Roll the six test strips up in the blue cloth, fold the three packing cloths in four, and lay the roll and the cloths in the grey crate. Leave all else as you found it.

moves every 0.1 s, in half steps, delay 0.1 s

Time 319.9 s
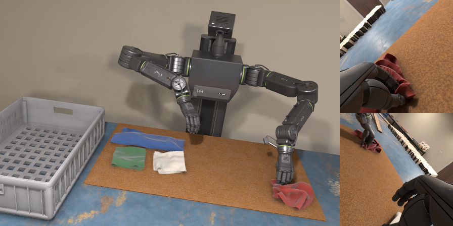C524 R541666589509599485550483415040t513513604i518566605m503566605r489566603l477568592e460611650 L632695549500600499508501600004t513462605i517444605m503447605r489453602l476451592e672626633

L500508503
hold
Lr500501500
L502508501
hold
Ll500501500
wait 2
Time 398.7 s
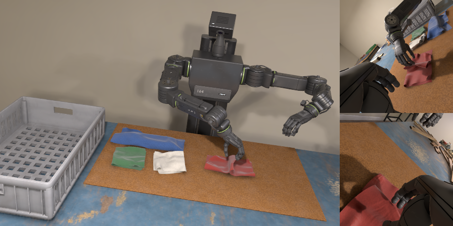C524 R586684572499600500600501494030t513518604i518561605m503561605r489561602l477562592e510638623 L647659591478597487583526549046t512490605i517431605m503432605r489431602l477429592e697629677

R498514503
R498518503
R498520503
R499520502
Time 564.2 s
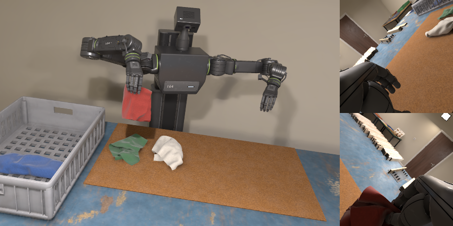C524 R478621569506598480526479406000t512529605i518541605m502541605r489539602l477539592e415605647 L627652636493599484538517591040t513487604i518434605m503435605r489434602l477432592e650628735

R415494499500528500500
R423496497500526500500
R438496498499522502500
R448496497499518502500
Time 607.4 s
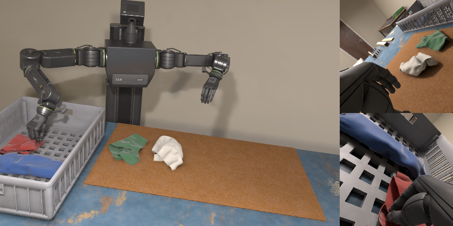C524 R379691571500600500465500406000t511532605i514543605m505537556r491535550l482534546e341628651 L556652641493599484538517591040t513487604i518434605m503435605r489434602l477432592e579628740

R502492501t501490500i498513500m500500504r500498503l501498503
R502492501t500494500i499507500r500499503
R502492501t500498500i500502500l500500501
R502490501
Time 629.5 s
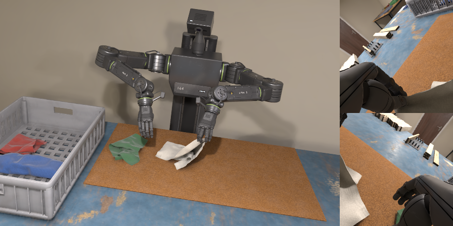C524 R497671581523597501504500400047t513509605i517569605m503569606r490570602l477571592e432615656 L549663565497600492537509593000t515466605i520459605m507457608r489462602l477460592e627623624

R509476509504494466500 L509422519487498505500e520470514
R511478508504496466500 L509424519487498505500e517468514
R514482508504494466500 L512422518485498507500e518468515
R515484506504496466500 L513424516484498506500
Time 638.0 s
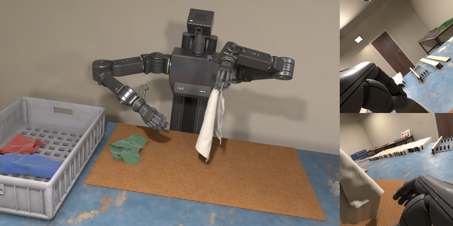C524 R510658585587547516518500402047t513509605i517569605m503569606r490570602l477571592e425635662 L559609573486587452509549587000t515466605i520459605m507458607r489462602l477460592e638601637

L505498496504474508500e477460505
L504500498503474510500e475460507
R500498503 L504498498503474510500e473460508
L504498498503472510500e470460508
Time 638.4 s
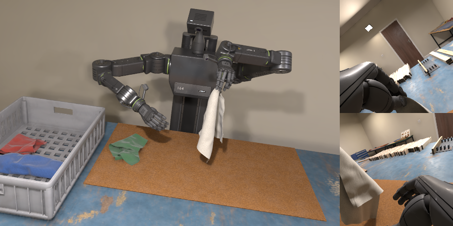C524 R510658585587547516518500402047t513509605i517569605m503569606r490570602l477571592e425635662 L559609571490587452493547588000t515466605i520459605m507458607r489462602l477460592e635594638

L505498496504472508500e467460509
L505498496504472508500e466460510
L505498496504474508500e466460510
L505498496503474510500e464462509
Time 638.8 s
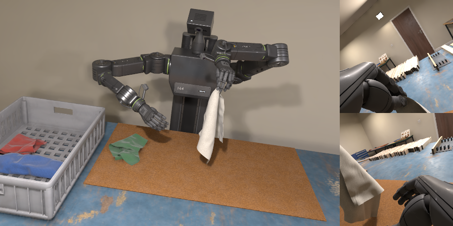C524 R510658585587547516518500402047t513509605i517569605m503569606r490570602l477571592e425635662 L560609570493588453476544586000t515466605i520459605m507458607r489462602l477460592e630587640

L505498496501474508500e463462511
L505500496501472508500e459462513
L505498496503472510500e455462515
L504498498503472510500e455464515
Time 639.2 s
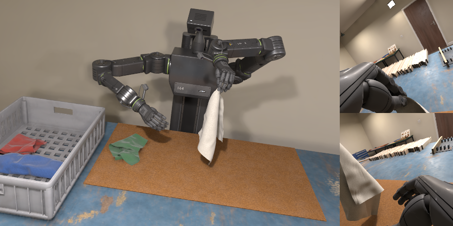C524 R510658585587547516518500402047t513509605i517569605m503569606r490570602l477571592e425635662 L561610569496588453460541582000t515466605i520459605m507458607r489462602l477460592e624580642

L505498496503474510500e454466514
L505498496504474508500e454470514
L505498496504474508500e452472513
L505498496504474508500e451476510
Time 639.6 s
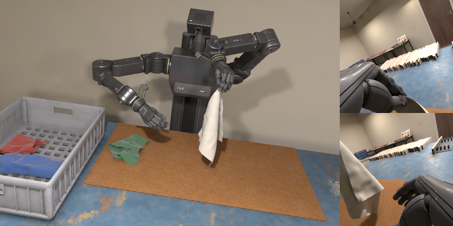C524 R510658585587547516518500402047t513509605i517569605m503569606r490570602l477571592e425635662 L562610568498589455446537576000t515466605i520459605m507458607r489462602l477460592e616574645

L505498496503474510500e454480509
L504500498503476507500e458484507
L504498498501482506500
L503498500502486504500e473492503
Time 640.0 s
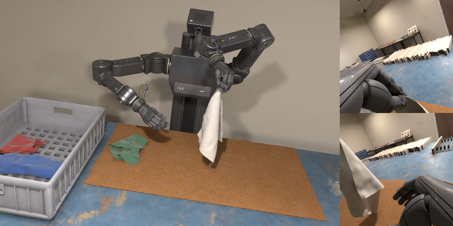C524 R510658585587547516518500402047t513509605i517569605m503569606r490570602l477571592e425635662 L562610567500590457433532567000t515466605i520459605m507458607r489462602l477460592e609570647

hold
hold
hold
hold
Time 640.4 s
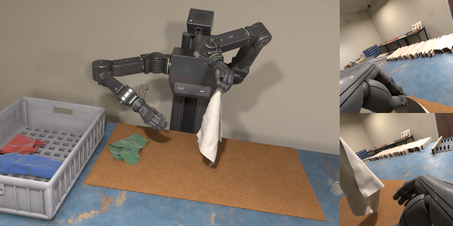C524 R510658585587547516518500402047t513509605i517569605m503569606r490570602l477571592e425635662 L562610567501591458430531564000t515466605i520459605m507458607r489462602l477460592e605569648

hold
hold
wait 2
Re502510497
Re504528498
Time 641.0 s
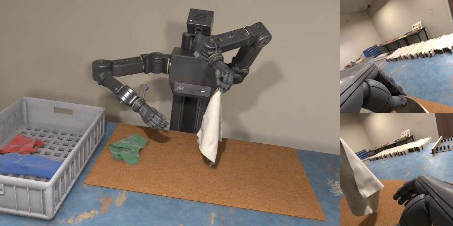C524 R510658585587547516518500402047t513509605i517569605m503569606r490570602l477571592e425635662 L562610567501591458430531564000t515466605i520459605m507458607r489462602l477460592e605569648

Re506548502
Re509556501
Re512558501
R503500502500502500500e512554501 L503500502
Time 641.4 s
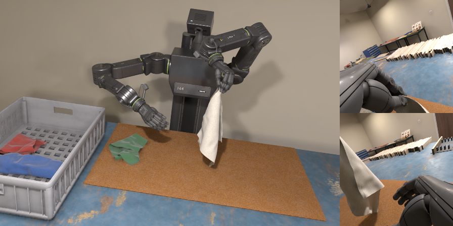C524 R510658585587547516518500402047t513509605i517569605m503569606r490570602l477571592e426641663 L562609567501591458430531564000t515466605i520459605m507458607r489462602l477460592e605569648

R512500501500508500500e509538501
R520500502500514500500e504518501
R529500504501522498500
R535500505500526497500
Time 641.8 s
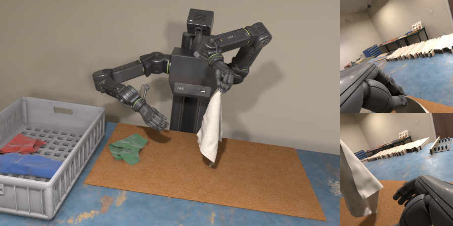C524 R511658584587547513514500401047t513509605i517569605m503569606r490570602l477571592e427648663 L562610567501591458430531564000t515466605i520459605m507458607r489462602l477460592e605569648

R540500506500530497500
R541500507498530499500
R541500507500530497500
R541500504500530497500
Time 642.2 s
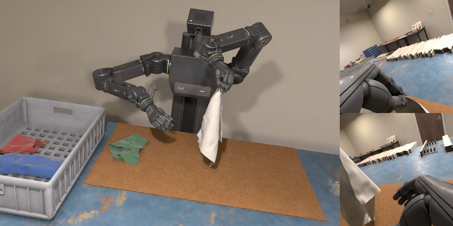C524 R518659585589546498498500400047t513509605i517569605m503569606r490570602l477571592e427647663 L562610567501591458430531564000t515466605i520459605m507458607r489462602l477460592e605569648

R539500503500530497500
R538498502498532499500
R535498503498530499500
R532498503500526497500
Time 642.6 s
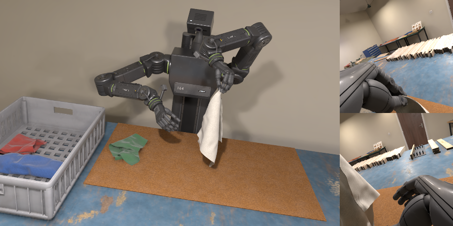C524 R524659585587545483481500402047t513509605i517569605m503569606r490570602l477571592e431654660 L562610567501591458430531564000t515466605i520459605m507458607r489462602l477460592e605569648

R526498501500520497500
R519500501500514497500
R510498503
hold
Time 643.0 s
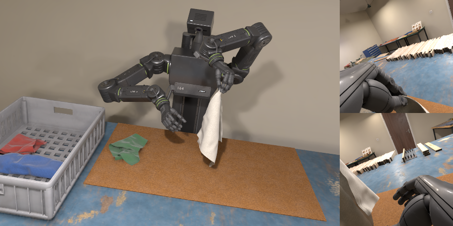C524 R529659584585544471468500405047t513509605i517569605m503569606r490570602l477571592e437660657 L562610567501591458430531564000t515466605i520459605m507458607r489462602l477460592e605569648

hold
hold
R510500497499506502500
R519500491500512503500e526508477
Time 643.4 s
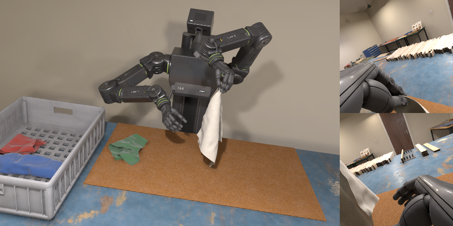C524 R529659584585544470467500406047t513509605i517569605m503569606r490570602l477571592e437660657 L562610567501591458430531564000t515466605i520459605m507458607r489462602l477460592e605569648

R528500488500518503500e540514467
R535500485500522503500e549514461
R535500485500524503500e557518462
R533500484502524504500
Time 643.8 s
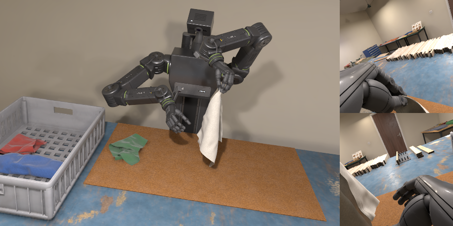C524 R533659582580545461457500410047t513509605i517569605m503569606r490570602l477571592e443662652 L562610567501591458430531564000t515466605i520459605m507458607r489462602l477460592e605569648

R528500488502520504500
R521500491500514503500
R512498496
R506498499500504500500
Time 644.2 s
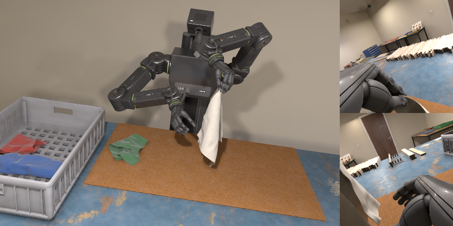C524 R538659579575547453447500415047t513509605i517569605m503569606r490570602l477571592e451665647 L562610567501591458430531564000t515466605i520459605m507458607r489462602l477460592e605569648

hold
hold
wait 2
R506500499500502500500
R513500495500504500500
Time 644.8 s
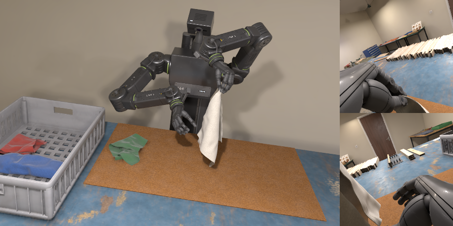C524 R538659579574547453446500416047t513509605i517569605m503569606r490570602l477571592e453665646 L562610567501591458430531564000t515466605i520459605m507458607r489462602l477460592e605569648

R520502492500508500500
R521502491499508502500
R521502491499508502500
R521502491500508500500
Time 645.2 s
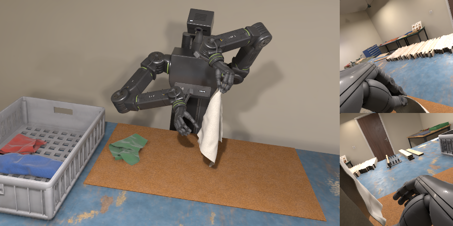C524 R541660577573547450443500418047t513509605i517569605m503569606r490570602l477571592e457666644 L562610567501591458430531564000t515466605i520459605m507458607r489462602l477460592e605569648

R520502489500508500500
R521502488500506500500
R519502487500506500500
R519502487
